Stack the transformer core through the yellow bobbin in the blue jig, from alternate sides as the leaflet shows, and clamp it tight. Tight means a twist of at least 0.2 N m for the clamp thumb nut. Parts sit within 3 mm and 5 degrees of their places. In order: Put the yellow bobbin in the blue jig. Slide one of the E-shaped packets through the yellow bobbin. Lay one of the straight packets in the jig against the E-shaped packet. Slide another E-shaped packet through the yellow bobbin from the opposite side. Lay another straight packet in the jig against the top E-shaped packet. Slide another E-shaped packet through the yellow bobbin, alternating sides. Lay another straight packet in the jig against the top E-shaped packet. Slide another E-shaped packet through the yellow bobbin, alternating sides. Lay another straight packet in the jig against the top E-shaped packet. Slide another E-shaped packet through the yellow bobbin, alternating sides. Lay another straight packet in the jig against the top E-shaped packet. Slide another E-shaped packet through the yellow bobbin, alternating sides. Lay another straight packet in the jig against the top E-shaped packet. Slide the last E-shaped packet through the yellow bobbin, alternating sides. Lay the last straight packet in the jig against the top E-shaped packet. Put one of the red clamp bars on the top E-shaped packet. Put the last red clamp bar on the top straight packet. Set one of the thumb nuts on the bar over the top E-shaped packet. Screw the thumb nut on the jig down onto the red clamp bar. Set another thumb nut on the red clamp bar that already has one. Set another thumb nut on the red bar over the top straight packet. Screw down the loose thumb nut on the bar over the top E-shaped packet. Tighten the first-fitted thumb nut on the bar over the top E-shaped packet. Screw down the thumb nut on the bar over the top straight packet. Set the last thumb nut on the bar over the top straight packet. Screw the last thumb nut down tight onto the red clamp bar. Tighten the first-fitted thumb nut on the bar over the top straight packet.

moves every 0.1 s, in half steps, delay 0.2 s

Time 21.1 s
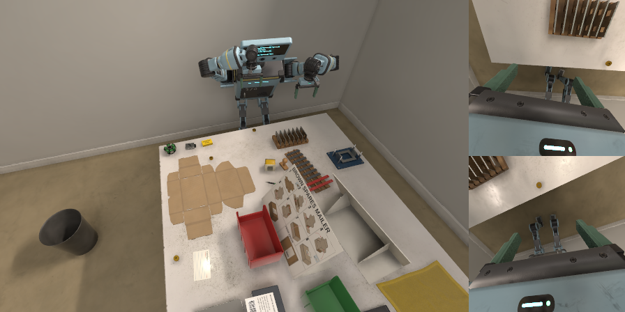C549 R523700571500600500400500492110e454674588 L611713559501600500400501492110e660685611

hold
B505500496
B516501486
B531502473
B544502462
B553501455
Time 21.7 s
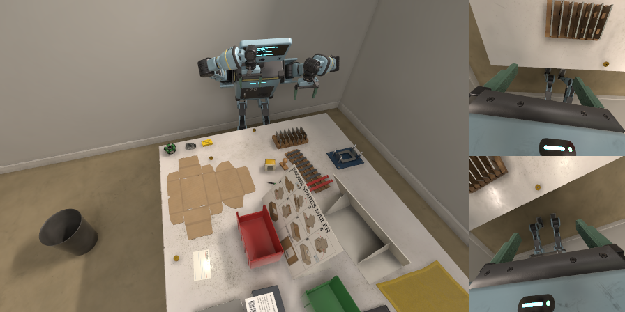C549 R521699568500600500400500495110e453674586 L608712554501600499400501495110e659685606

B556501453
B554501454
B546501459
B534501469
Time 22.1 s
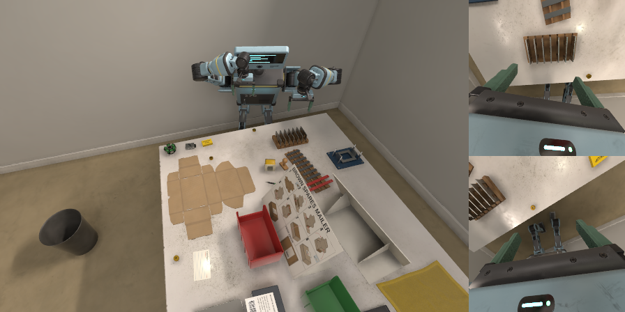C549 R508700547500600500400500509110e444674577 L592713521501600500400501509110e651685570

B520501482
hold
hold
hold
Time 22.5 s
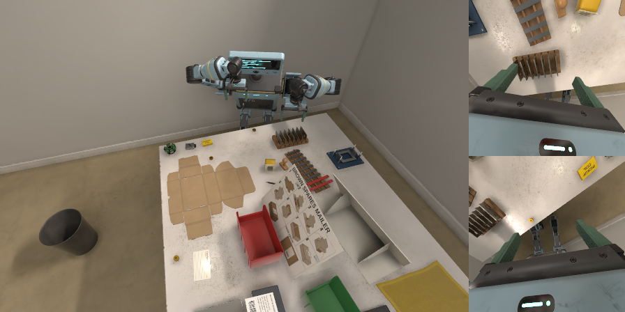C549 R498700537500600501401500517110e436674571 L580713504501600500401501517110e641685543

hold
hold
hold
hold
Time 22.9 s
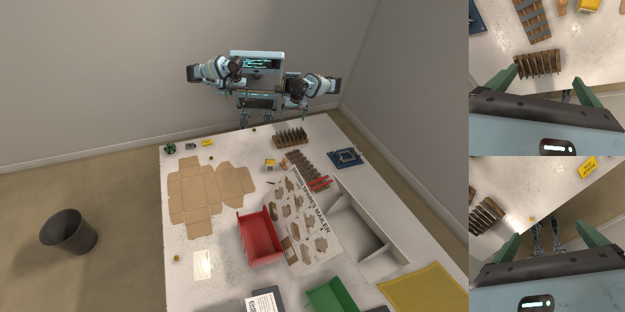C549 R499700538500600500401500516110e436674571 L581713506501600500401501516110e641685544

L492508492500508502470
L483522479502518502500
L470540462502532502500
L455556446502548504500
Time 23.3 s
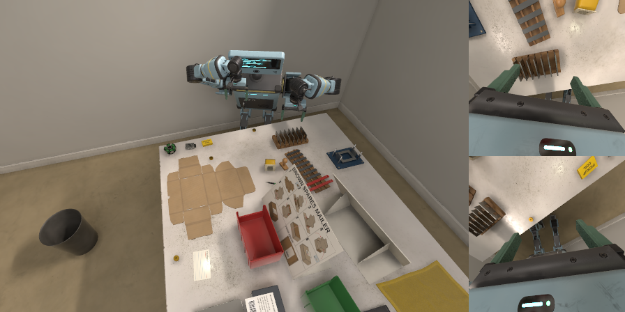C549 R499700538500600500401500516110e436674571 L580714504500600500402500521094e641686543

L444570431504566504500
L436578420504580502500e422538452
L434578418500588500500e410534455
L436574418496590502500e406540459
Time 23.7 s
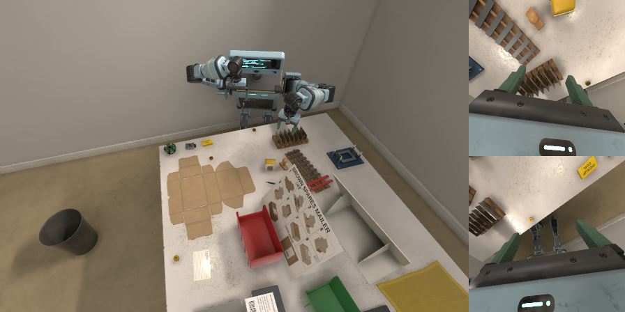C549 R499700538499600500401499516110e436674571 L569727491498600504419496558080e631692535

L438574421496590502500e406544469
L442574423494588502500e403540477
L449566435492576502500
L461556450492560502500
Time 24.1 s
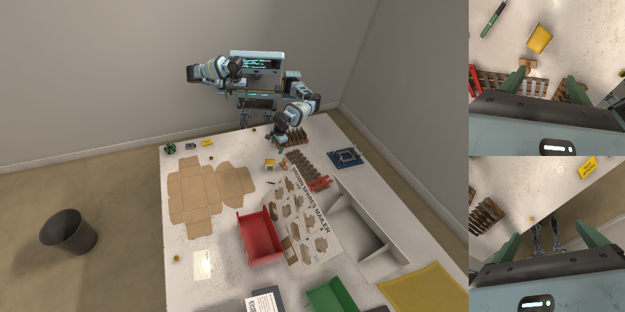C549 R499700538499600500401499516110e436674571 L556744473500600504474496596080e611701526

L476536469494538500500
L489522485496518500500
L496508494
hold
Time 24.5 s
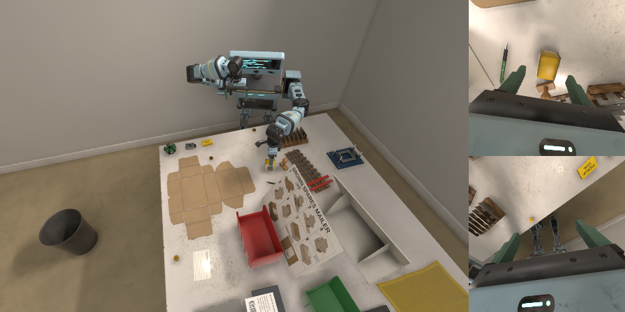C549 R499700538500600500401500517110e436674571 L548754464500600501512499599080e595708524

hold
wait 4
L500504502
L502512504500498500500
L504522504500496500500
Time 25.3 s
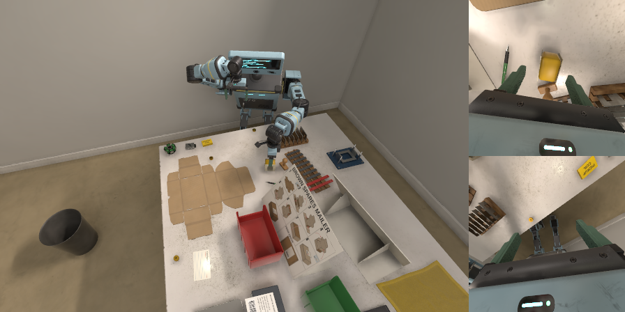C549 R499700538500600500401500516110e436674571 L548755464500600500513500599080e595709524

L506530504500494500482
L504536504
R502502500 L502538504500498500500
R508510496504504496500 L500536502500498500500
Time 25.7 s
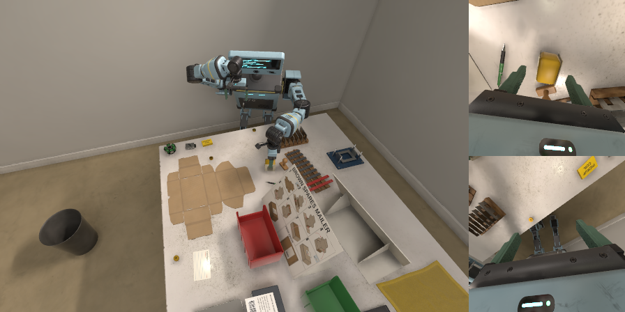C549 R499700538500600500401500517110e436674571 L549759465500600500510500599073e598711524

R518520493511508489500 L500530500
R537540486521514479500 L502522500
R555558481530520472500 L502514500500500500460
R570570474536528464500e504558458 L500506498500500500460
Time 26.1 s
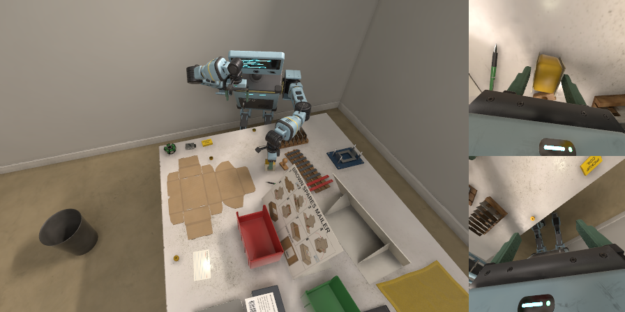C549 R501702537504600504402503519110e436676569 L549767465500600500509500600062e599715523

R580576470540532458500e502570458 L498502500500500500460
R582576470542536456500 L498500500500500500490
R582574468544538456500 L500500500500500500490
R582570466544538456500 L500500500500500500490
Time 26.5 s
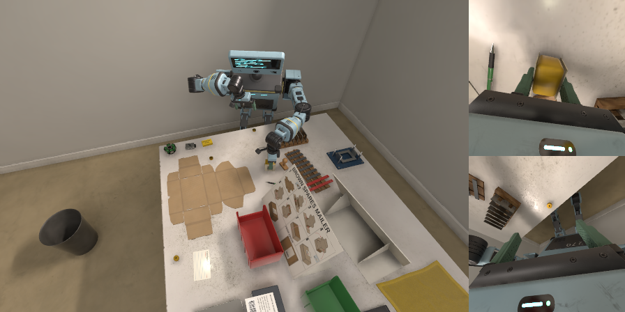C549 R515717532532591525411520541110e438688560 L549769465500600500509500600047e599716523

R584572464544540458500
R582570460544542460500e505598482 L500496500
R580568460544542460500e511598487 L500488500
R580568460544544464500 L498470500
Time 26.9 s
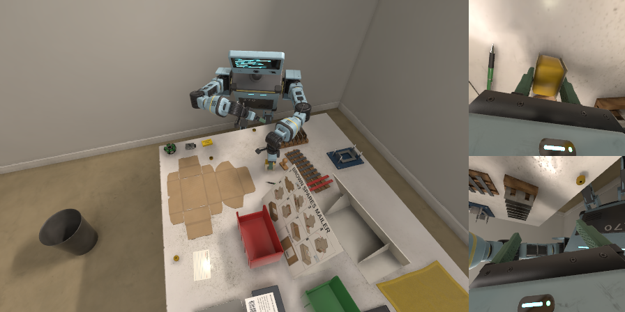C549 R534733525567564538435525572110e439710553 L549769465500600500509500600047e599716523

R576564462542542468500 L498450496498500502500e498472504
R564554469535536474500 L501424488496498508500e500460504
R551540479525526483500 L509408480493496512500e508454506
R533522488515516491500 L527404475491494512500
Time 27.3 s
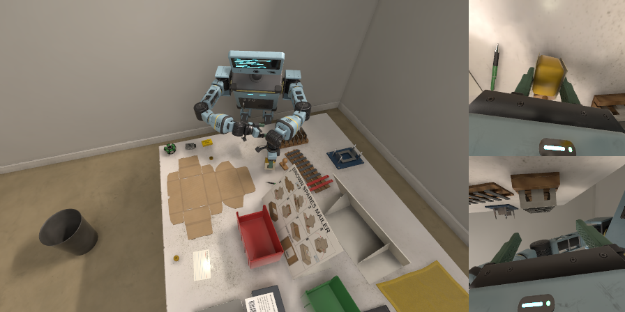C549 R551748516590532528467510594110e443731550 L549764465500600499509501600047e599713523

R516510495 L551414475493492510500
R506504498 L581434482498492506500
R502500500500502500500 L605452492502494500500
L620474500506494496500
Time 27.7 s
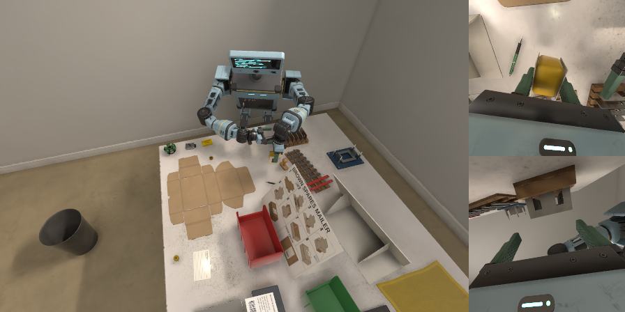C549 R559754513596521520480500598110e446740550 L555744460492599494504506600047e603704525

L626484507508494496500e569494512
L628492511508492496500e571492516
L628494511508492496500e567496522
L628498511506492496500e563500521
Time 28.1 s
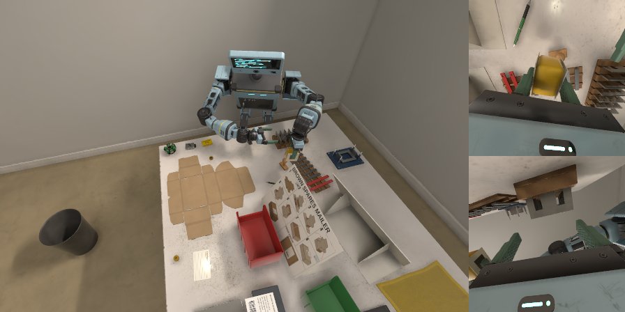C549 R559754513596521519481500598110e446740550 L576738459492600497500503600047e618702527

L628496509504492496500
L627496513502492496500
L625496517502492498500
L625498523502490498500
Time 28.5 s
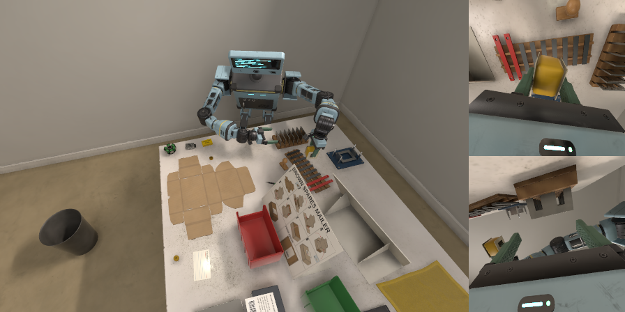C549 R559754513596521519481500598110e446740550 L605738461495600502494498600047e632702532

L625500525502490496500e550498533
L623500527500490496500
L623498529498490496500
L617500530498492496500
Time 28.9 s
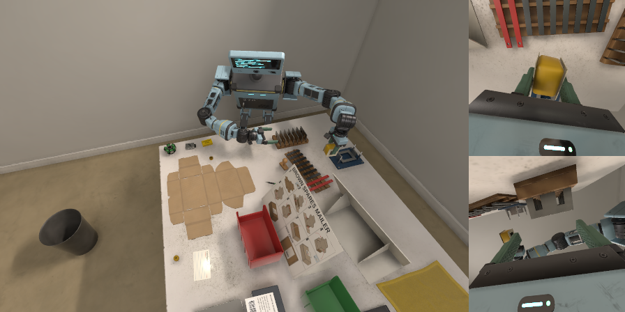C549 R559754513596521519481500598110e446740550 L633738465496600503487496599047e644703538

L605500526496492496500
L579504518496492498500
L551508513496494498500
L524508507
